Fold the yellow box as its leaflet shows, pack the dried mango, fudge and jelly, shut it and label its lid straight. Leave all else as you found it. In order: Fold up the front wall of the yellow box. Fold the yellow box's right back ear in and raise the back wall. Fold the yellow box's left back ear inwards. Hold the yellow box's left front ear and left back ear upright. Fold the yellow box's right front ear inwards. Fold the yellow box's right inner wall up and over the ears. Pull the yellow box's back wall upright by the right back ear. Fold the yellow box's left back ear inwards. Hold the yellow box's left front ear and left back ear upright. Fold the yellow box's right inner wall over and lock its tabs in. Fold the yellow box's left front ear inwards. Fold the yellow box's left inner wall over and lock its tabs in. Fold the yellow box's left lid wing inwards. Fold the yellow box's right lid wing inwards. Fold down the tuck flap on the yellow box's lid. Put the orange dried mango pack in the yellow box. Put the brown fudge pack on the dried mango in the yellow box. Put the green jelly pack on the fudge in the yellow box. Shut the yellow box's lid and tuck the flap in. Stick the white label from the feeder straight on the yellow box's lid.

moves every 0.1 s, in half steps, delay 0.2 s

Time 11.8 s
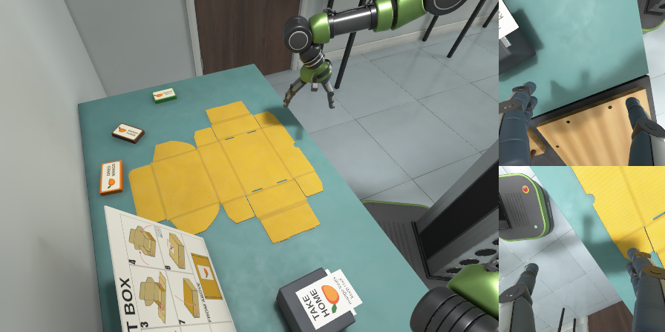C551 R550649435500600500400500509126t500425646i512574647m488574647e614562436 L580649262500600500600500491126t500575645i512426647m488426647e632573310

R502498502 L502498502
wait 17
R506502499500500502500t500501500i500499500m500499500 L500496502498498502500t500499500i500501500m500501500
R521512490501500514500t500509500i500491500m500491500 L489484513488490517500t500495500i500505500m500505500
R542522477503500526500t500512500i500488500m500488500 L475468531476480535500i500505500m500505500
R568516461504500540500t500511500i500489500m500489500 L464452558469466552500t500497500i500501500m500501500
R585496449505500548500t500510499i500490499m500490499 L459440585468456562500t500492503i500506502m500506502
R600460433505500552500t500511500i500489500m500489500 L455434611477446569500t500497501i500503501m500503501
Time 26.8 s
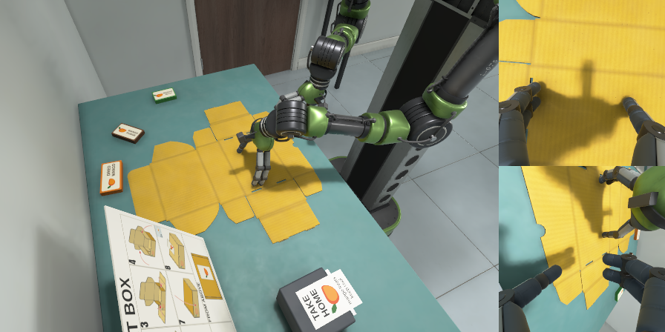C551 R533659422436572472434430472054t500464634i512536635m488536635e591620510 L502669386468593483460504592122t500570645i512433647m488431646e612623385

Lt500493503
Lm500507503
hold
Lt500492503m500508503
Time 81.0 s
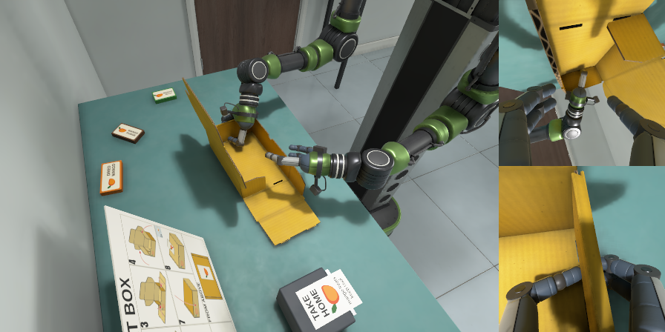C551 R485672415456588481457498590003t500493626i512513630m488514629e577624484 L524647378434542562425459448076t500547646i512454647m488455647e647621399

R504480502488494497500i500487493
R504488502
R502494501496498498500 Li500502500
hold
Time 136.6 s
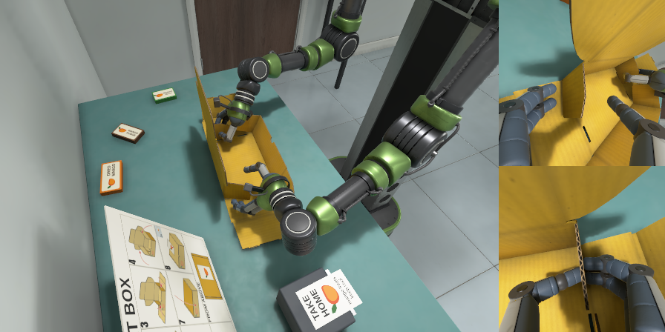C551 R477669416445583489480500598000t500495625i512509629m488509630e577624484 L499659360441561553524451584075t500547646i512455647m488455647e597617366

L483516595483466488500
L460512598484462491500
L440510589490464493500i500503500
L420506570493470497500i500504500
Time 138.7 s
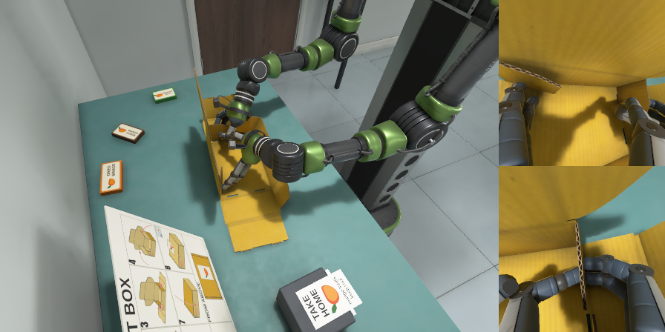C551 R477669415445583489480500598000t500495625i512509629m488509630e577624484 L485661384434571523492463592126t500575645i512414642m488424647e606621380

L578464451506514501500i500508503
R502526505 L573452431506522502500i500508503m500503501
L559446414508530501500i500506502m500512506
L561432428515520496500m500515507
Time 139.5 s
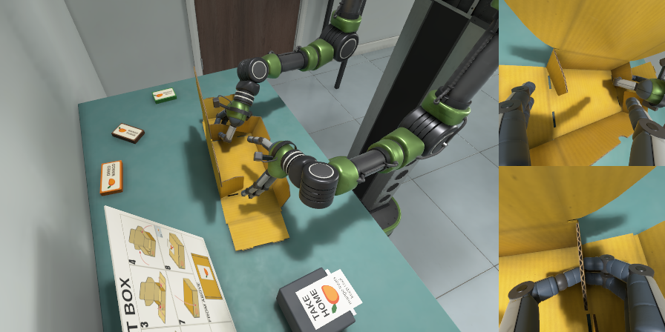C551 R477669415445583489480500598000t500495624i512509629m488509630e577624484 L507646369440570538500453588126t500575645i512425646m488424646e615623379

L608430549565432436500
L578462540575432439500
L548494530582432442500
L513530516588436449500
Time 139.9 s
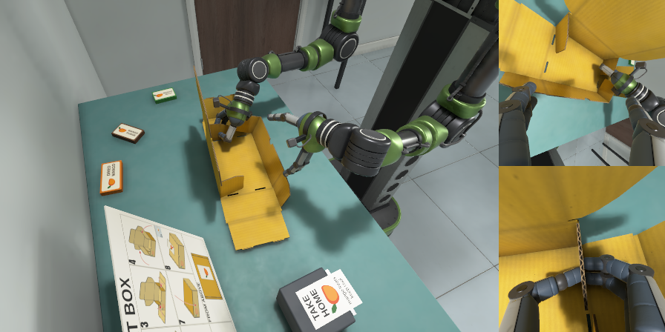C551 R477669415445583489480500598000t500495624i512509629m488509630e577624484 L526632377451577540454438564126t500575645i512426646m488426646e632624390

L482562501592438455500
L452594486593440462500
L427620468590444467500
L420622463576454476500
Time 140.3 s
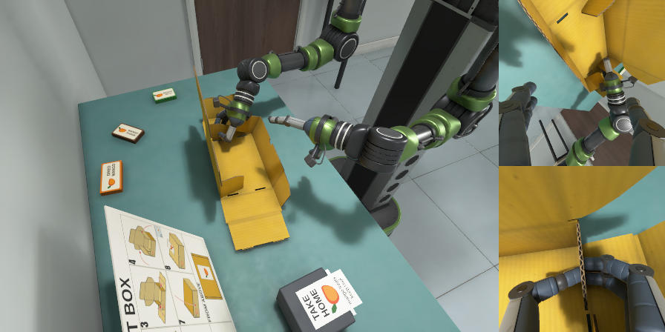C551 R477669415445583489480500598000t500495624i512509629m488509630e577624484 L529636380454566560422438509126t500575645i512426646m488426646e637623394

L428604465555466483500
L449572476534478491500
hold
hold
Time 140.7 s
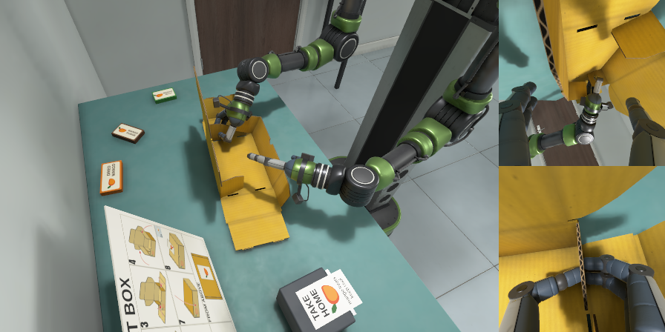C551 R477669415445583489480500598000t500495624i512509629m488509630e577624484 L516655374445544571418456464126t500575645i512426646m488426646e631624389

hold
hold
hold
hold
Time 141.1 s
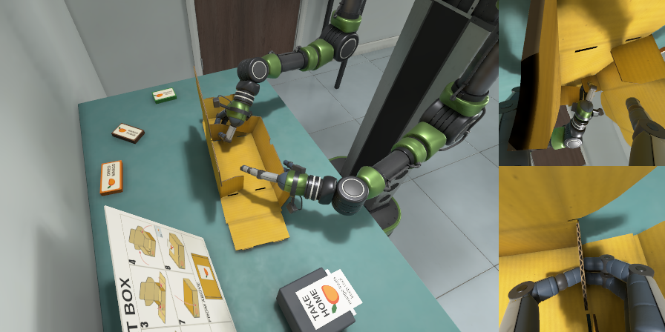C551 R477669415445583489480500598000t500495624i512509629m488509630e577624484 L515657373444542571419457461126t500575645i512426646m488426646e630624389

L497502501
L495502502
hold
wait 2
L471500492508504492500
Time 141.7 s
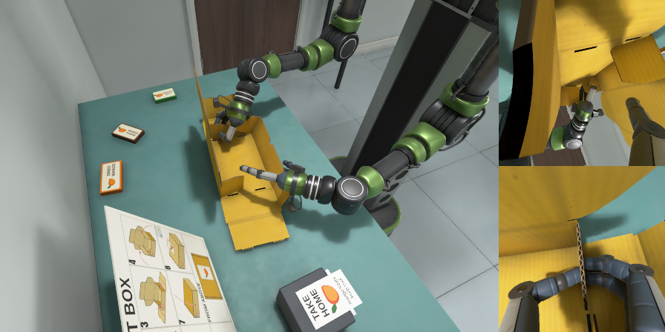C551 R477669415445583489480500598000t500495624i512509629m488509630e577624484 L514657374444542571419457461126t500575645i512426646m488426646e630624388

L445500487517508486500
L435496485530508471500
L448496489537506464500
L470500494535504465500
L486508498527504473500
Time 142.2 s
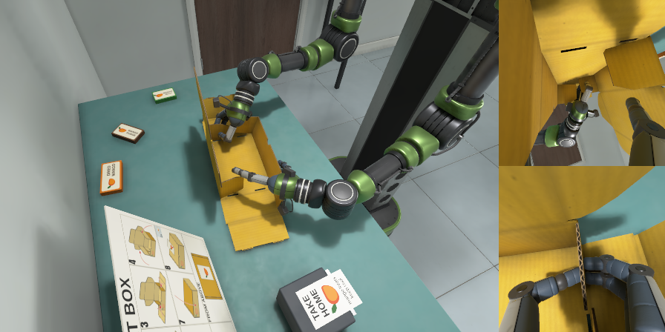C551 R477669415445583489480500598000t500495624i512509629m488509630e577624484 L507656372450539577414469460126t500575645i512426646m488426646e619623382

L497520501514502482500
L501528503
L503528503i500500501
Lt500499501
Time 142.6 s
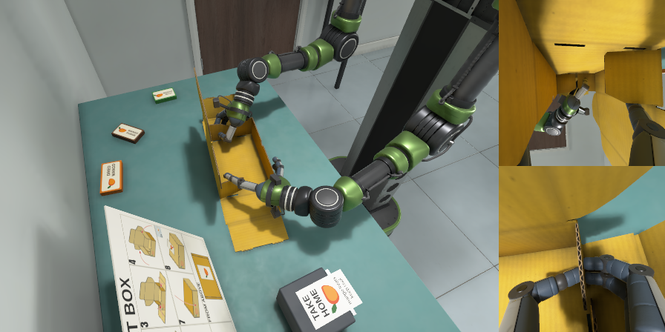C551 R477669415445583489480500598000t500495625i512509629m488509630e577624484 L505657371457534583410488458126t500576645i512426646m488426646e615623379

hold
Lt500497502
Lt500496502
hold
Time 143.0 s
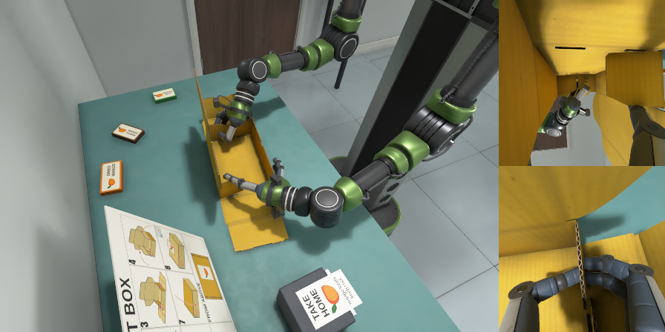C551 R477669415445583489480500598000t500495625i512509629m488509630e577624484 L505658372456535583410485459126t500578644i512426647m488426646e615623379

R496504498500500500500 L501520503507500490500t500495502
Lt500495502
Lt500495502
Lt500495502i500501499
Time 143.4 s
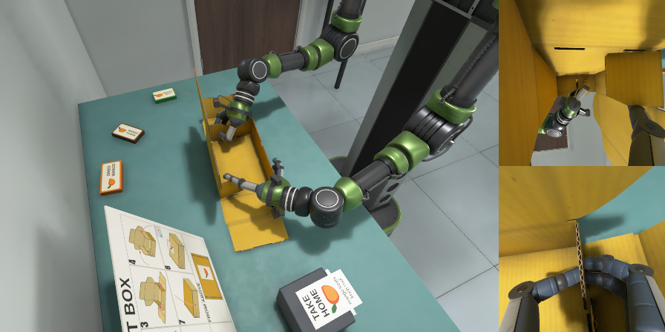C551 R477669415445583489480500598000t500495625i512509630m488509631e577624484 L505658372456535583410485458126t500577645i512426647m488426646e615623379

Lt500495502
R498502499500500500500 Lt500494502i500500499
hold
Li500499500
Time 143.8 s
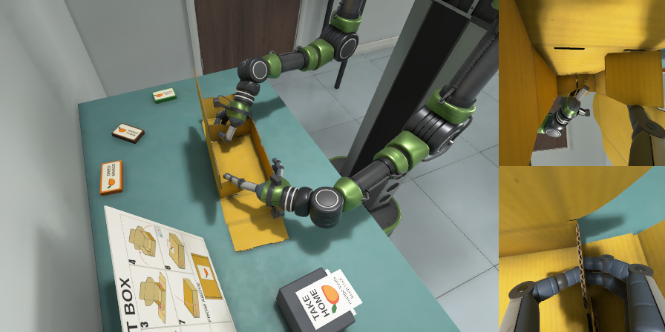C551 R477668415444582489480500598000t500495625i512509630m488509631e577624484 L505658372456534583410485458126t500576645i512427646m488426646e615623379

hold
R498500499500500500500 L504522502
hold
hold
Lt500495502
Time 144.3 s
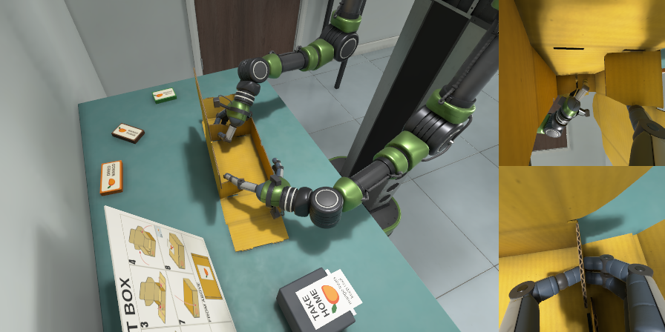C551 R477668415444582490481499598000t500495626i512509630m488509631e577624484 L505658371456534583410485458126t500575645i512426646m488426646e615623379

Rt500511493m500487492 Lt500495503
Rt500505497i500494497m500494497 L503524503
Rt500499500i500500501m500500501 L503528503
R502508501500500496500t500498500i500502500m500502500 Li500500501
R502514505499500493500t500497500i500503500m500503500
R504508506t500497499i500504499m500504499 L503528503
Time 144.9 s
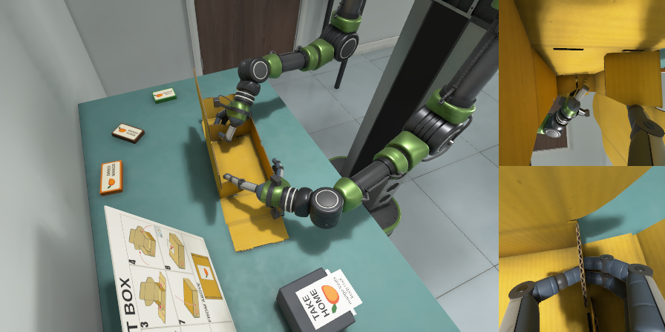C551 R477668415444582489481499598000t500493626i512509631m488510632e577624484 L505658371455534583411484458126t500576646i512426646m488426646e615623379

R504488506t500489501i500509500m500510499 Lt500493502
R519452506t500478502i500517500m500516499 Li500501500
R540416509501498498500t500476502i500518500m500518499
R555384513497498497500t500484502i500514500
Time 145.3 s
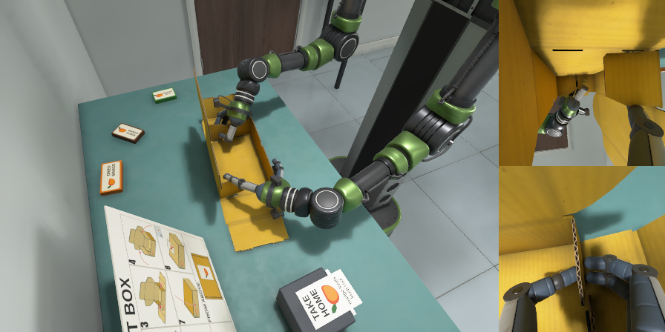C551 R478668416446584489481500598013t500486627i512515631m488516631e578624485 L505658371455534582411483458126t500575646i512425647m488426646e615623379

R558360516496498494500t500494501
R551342524491496490500t500499501m500503500
R540334533487494486500
R508340551477490483500 Lt500494503
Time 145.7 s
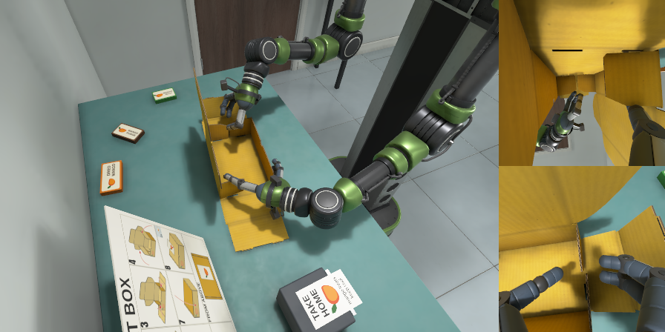C551 R487646419448585486479503598047t500467629i512532631m488532630e582624487 L505658371455534583411483459126t500575645i512426647m488426646e615623379

R471358568471488481500
R424402585464488482500 Li500500499
R386454597461488483500
R378518602459490489500
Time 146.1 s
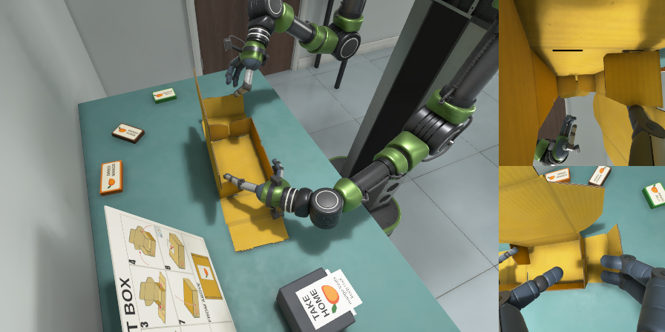C551 R486622428458586471475520595048t500467629i512532631m488532631e574624484 L505658371455534583411483459126t500576645i512426647m488426646e615623379

R392572604457492493500
R429616598460494496500 Li500499500
R469644591463496499500
R503660580467498501500
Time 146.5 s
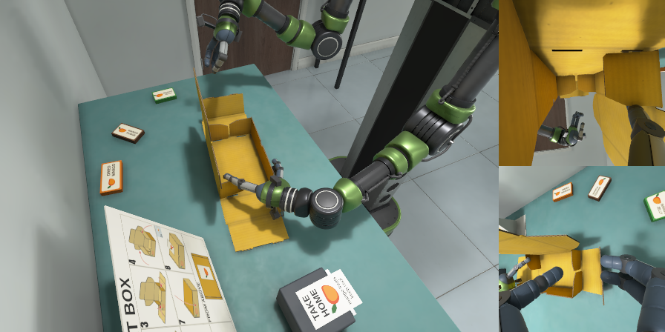C551 R470627442465580451471540587048t500467629i512532631m488532631e564622487 L505658371455534582411483458126t500575646i512426646m488426646e615623379

R523668569471500503500
R526644550479500504500
R522606534486500503500
R513562516 Lt500493502
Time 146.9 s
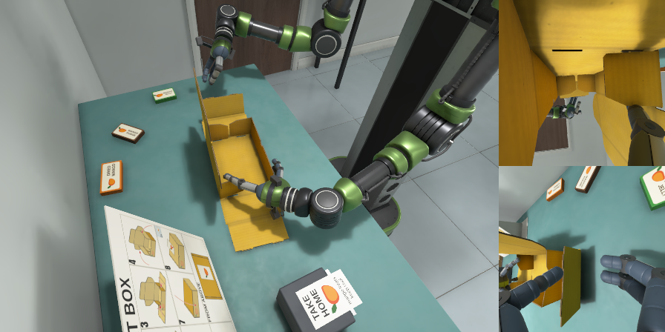C551 R470655456465568435470557576048t500467629i512532631m488532631e568623489 L505658371455534582411483458126t500575646i512426646m488426646e615623379

R506530507 Li500501501
hold
hold
hold
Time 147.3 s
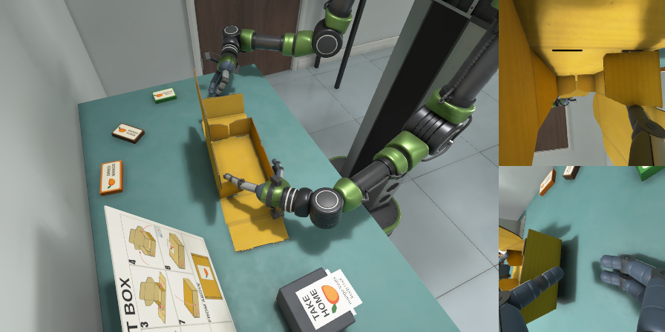C551 R472662459465565433469560574048t500467629i512532631m488532631e569623490 L505658371455534582411483458126t500575645i512426647m488426646e615623379

R513502449487484494500
R528502401475468487500 Lt500494503
R537502374469460482500
R536498381471462481500 Lt500494503
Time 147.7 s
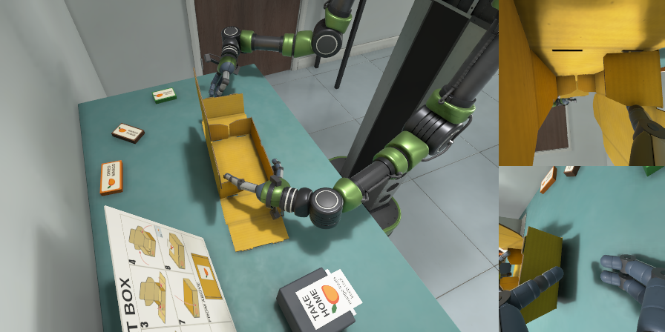C551 R474662453471562427466564569048t500467629i512532631m488532631e567623489 L505658371455534582411483459126t500575645i512426647m488426646e615623379

R533498394477466483500
R530494404482472486500
R525490411491478492500
R525482417501484498500 Li500500499
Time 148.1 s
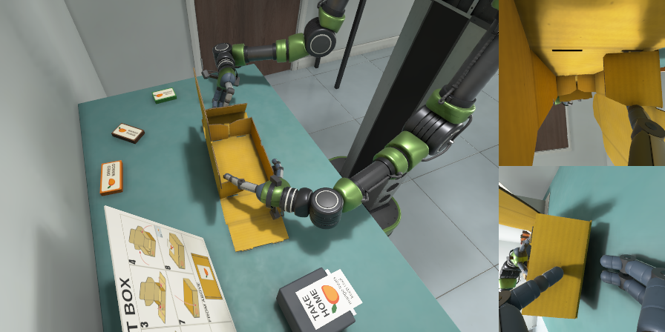C551 R480662434492553415460576551048t500467629i512532631m488532631e560621487 L505658371455534582411483458126t500575645i512426647m488426646e615623379

R521466422511492505500
R518456427519498511500 Li500499499
R514456432528506516500
R511464439533512519500t500504500m500496500
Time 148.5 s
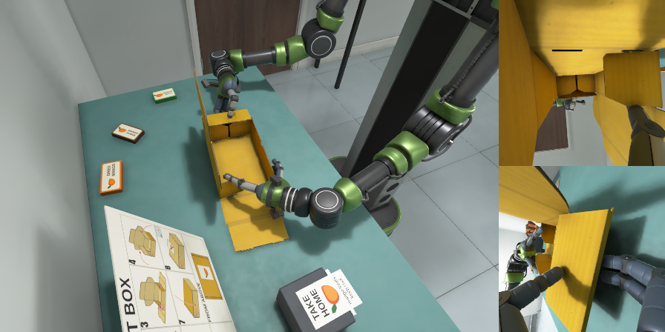C551 R484657421498556417457574551048t500467629i512533631m488532631e561622485 L505658371455534582411483458126t500575646i512427646m488426646e615623379

R508484451540518519500t500512500m500488500 Li500499500
R502504464546522520500t500504499i500495499m500497499
R495528481553528523500
R489544491563532525500t500497499m500495498
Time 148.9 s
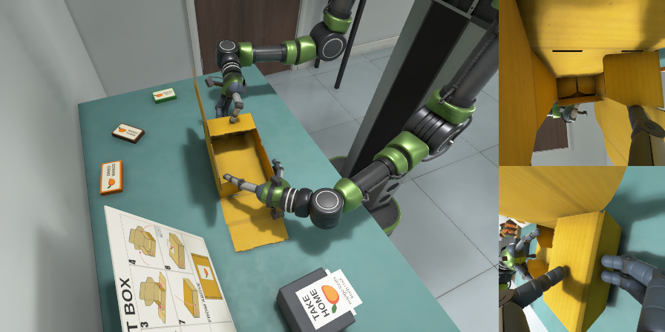C551 R486654414485571432455557569041t500474629i512532631m488533632e569623484 L505658371455534582411483458126t500576645i512425646m488426646e615623379

R485558500570538526500m500496499 Lt500492503i500501501
R485564504573540527500t500501500i500496500m500496500
R484562506563534525500t500503499
R488554503548526521500t500503500i500497500m500498500 Lt500492503
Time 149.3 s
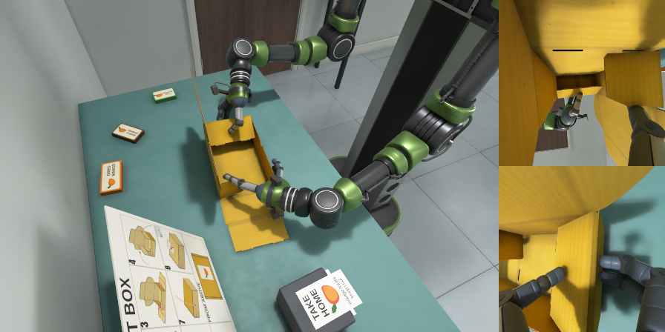C551 R484662414464587467465521592041t500471628i512530630m488529630e575624484 L505658371455534582411483458126t500576645i512425647m488426646e615623379

R489538504524514515500i500497500m500497500
R494522504508506508500t500502500 Li500501500
Rt500502500i500498500m500497500 Lt500492503
Rt500503500i500498500
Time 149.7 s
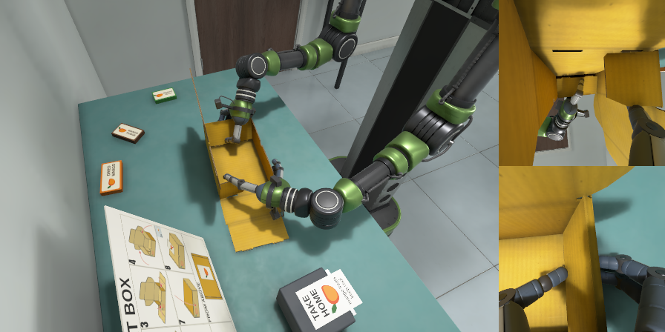C551 R482669415453588489475499597035t500474628i512526630m488526630e576624484 L505658371455534582411483458126t500575645i512426647m488426646e615623379

Rt500503499i500497499m500497499
Rt500504499i500497499m500497499 L498502499500500500500
Rt500504499i500496499m500497499
R498500499t500505499m500497500
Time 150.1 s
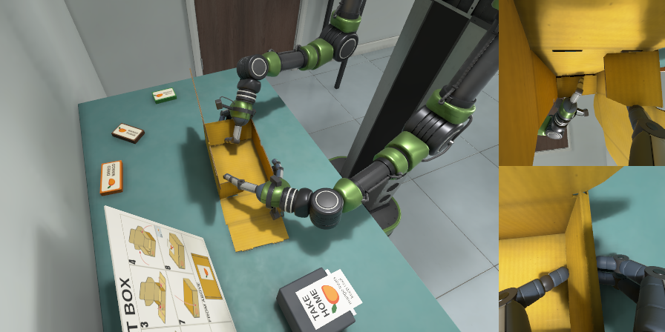C551 R482669415453587488475500597030t500476628i512524630m488523629e577624484 L505658371455535582411482458126t500575645i512427647m488426646e615623379

Rt500505499i500496500m500496500 Li500499500
Rt500505498i500496499m500496499
Rt500505498i500496499m500495499 Lt500498501
Rt500506498i500495498m500495498 L503506503502502494500t500499501
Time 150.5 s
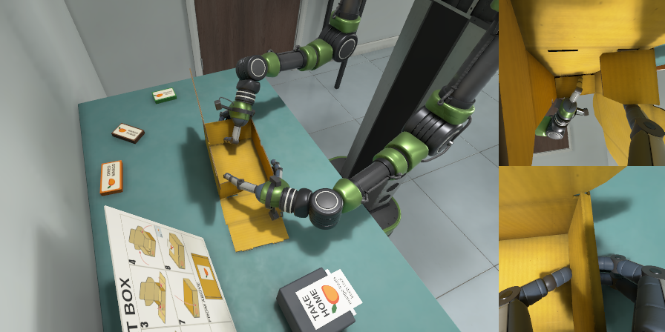C551 R481670415453587488475500597023t500480627i512520629m488520629e577624484 L504658371454534582411481458126t500571647i512425647m488426646e616623379

R502500501i500495499m500494499 L508518506506502487500i500501500
R503500503497498501500i500495499 L513530510511502481500t500499500
R503496503494496499500t500502500m500496499 L513532510511502481500t500499500
R503490503490494498500t500501501
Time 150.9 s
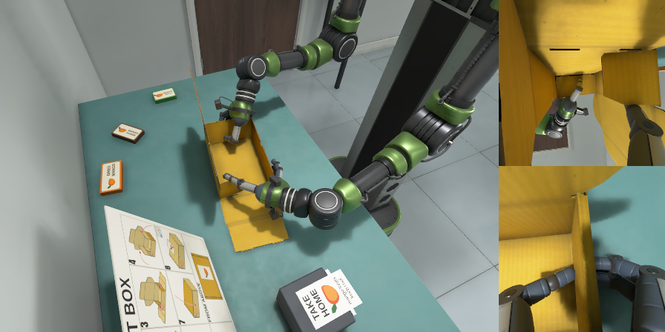C551 R482669416453587487475500597015t500484626i512517629m488517629e577624484 L505657371456534583410485458126t500576645i512426647m488426646e615623379

Rt500500502i500498500m500498500 L508532506
Ri500499500
R498498499t500500501i500500501 Lt500492503
Rm500499500 Lt500491504
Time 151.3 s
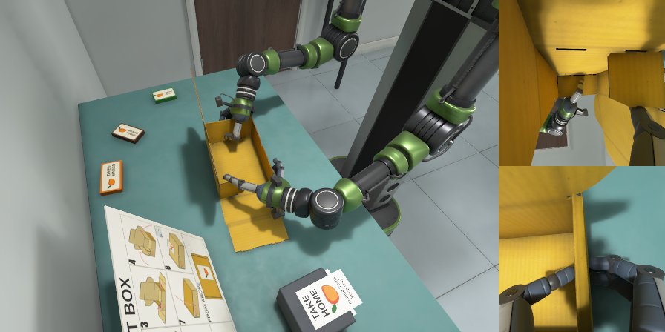C551 R482668416454587483472504596016t500483628i512516629m488516630e577624485 L505658371456534583410485459126t500579644i512426647m488426646e615623379

hold
Lt500490504
Rt500500499 Lt500489505
Rt500500499m500499500
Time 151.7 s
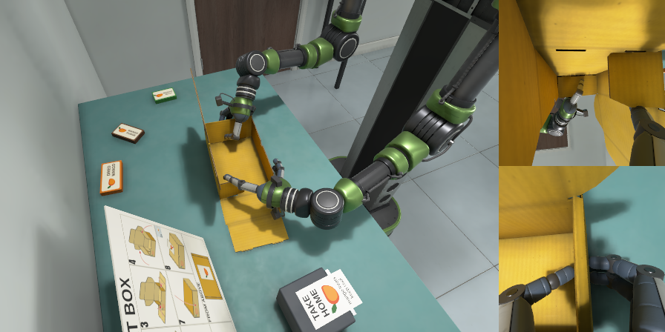C551 R482668416454587483472504596017t500483629i512517630m488516630e577624485 L505658371456534583410485459126t500578644i512426647m488426646e615623379

R496502498t500500499m500500501 Lt500489505
Rt500501500 Lt500488505
Rt500501500i500501500m500500499 Li500499499
Lt500487505
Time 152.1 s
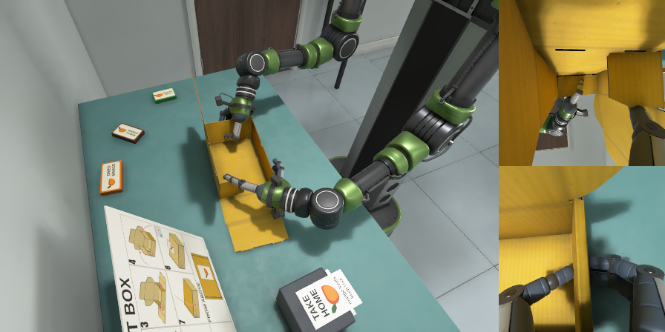C551 R482668416454587483472504596018t500482629i512517630m488517630e577624485 L505658371456534583410484459126t500577645i512426646m488426646e615623379

Rm500500499
Lt500487505
Ri500499500 Lt500487505
R496500500t500502500i500498500m500498500 Li500500501
R491498500501502503500t500504498i500497499m500497499 Lt500486505
R487498501503502503500i500497499 Li500501501
R485498500504504506500t500504498m500497499
R483500499504504506500
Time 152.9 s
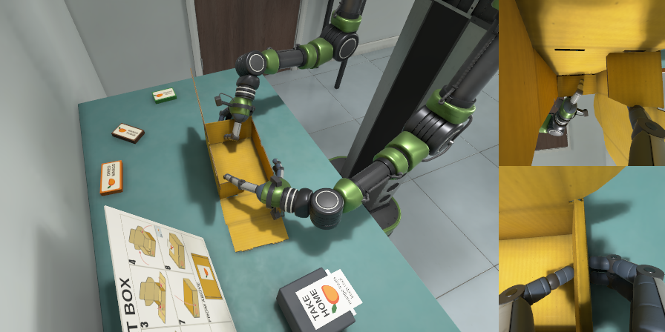C551 R481668416453587484473504596015t500483628i512516630m488515630e577624484 L505658371456534583410484459126t500576645i512425646m488426646e615623379

R482500501503504508500i500498500 Li500501500
R485500500
Rt500503500m500499500
R493502501m500499500
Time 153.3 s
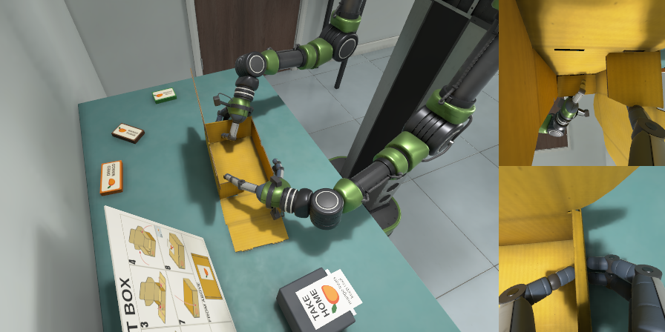C551 R479668416450585486475501597012t500485628i512514630m488514629e576624484 L505658371456534583410484459126t500575645i512426647m488426646e615623379

R496502500502500501500t500503499
R497502501t500503499i500499500m500498500
hold
Ri500498500
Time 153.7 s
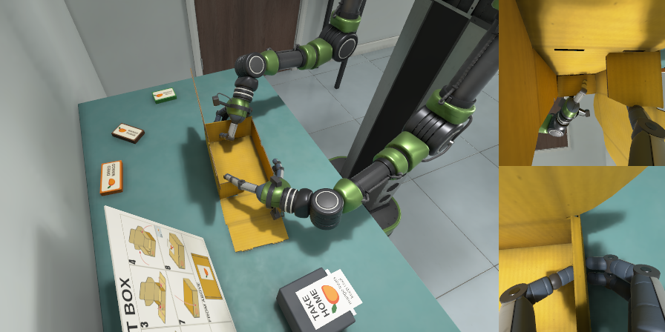C551 R478667416449585486475500597010t500486628i512513630m488513629e576624484 L505658371456534583410484459126t500575645i512426647m488426646e615623379

Rt500503499 Lt500486504
hold
hold
Rt500503499m500498499 Lt500487505
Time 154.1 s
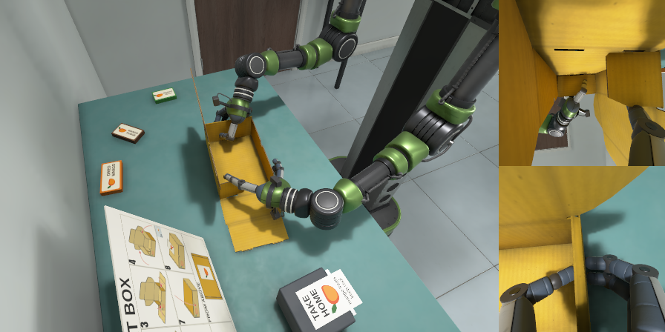C551 R478667416448585487475500597008t500487628i512512630m488512629e576624484 L505658371456534583410485459126t500575645i512426647m488426646e615623379

Lt500488505
Rt500504498i500498499
R497506501499500497500m500498499
R498512499500500496500t500505498
R498516499i500498499m500497499
R498520499 Li500499500
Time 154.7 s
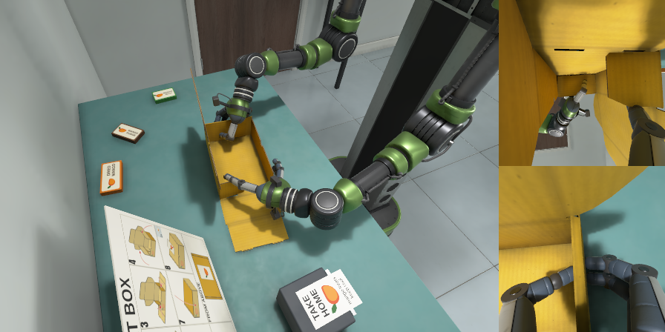C551 R478668416449585487475500597007t500487628i512511629m488512629e576624484 L505658371456534583410484459126t500575645i512426647m488426646e615623379

R497524501501500503500t500503499
R497526501501502507500
R497528501502502512500
R497528501503504514500
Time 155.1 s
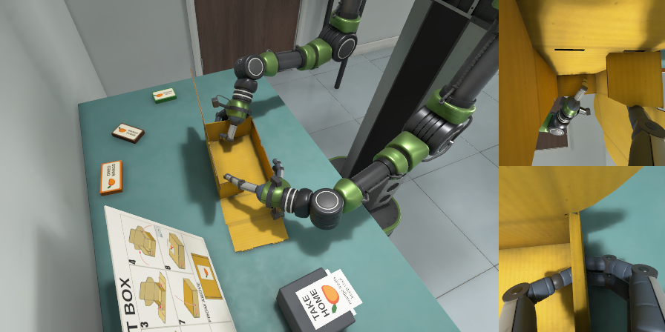C551 R478670416448584487475500597005t500489627i512511629m488511629e576624484 L505658371456534583410485459126t500576645i512425646m488426646e615623379

R498532499502502516500 Lt500486505
R498536499502502516500 Li500501500
R498538499500502515500
R498540499
